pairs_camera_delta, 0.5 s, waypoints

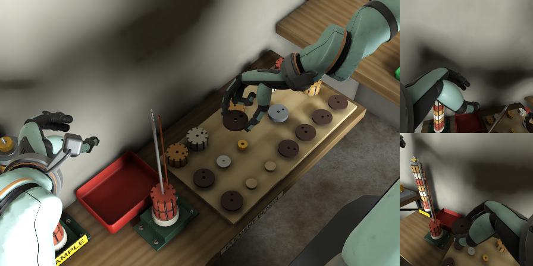R 65 -27 935, -42 85 32, -75 -52 41, 24, tips 13 14 104, 12 65 105, 6 37 53. L -166 -1 725, 52 -15 84, 78 49 -39, 40, tips 13 -13 104, 18 -65 105, 4 -66 105. Base. Camera 949, -2 -62 -79

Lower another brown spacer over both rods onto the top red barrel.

R: position x=-88 y=-43 z=-133 rotation rx=-0.5 ry=-4.4 rz=-5.0 grip=-14 thumb thumb_x=+1 thumb_y=+16 thumb_z=-3 index index_x=+2 index_y=-16 index_z=-3 middle middle_x=+0 middle_y=+0 middle_z=+1 | L: position x=+0 y=+1 z=+0 grip=+1 thumb thumb_x=+0 thumb_y=+1 thumb_z=-1 index index_x=+0 index_y=+0 index_z=+0 middle middle_x=+0 middle_y=+0 middle_z=+0 | base forward=+0 left=+0 turn_left=+0.0
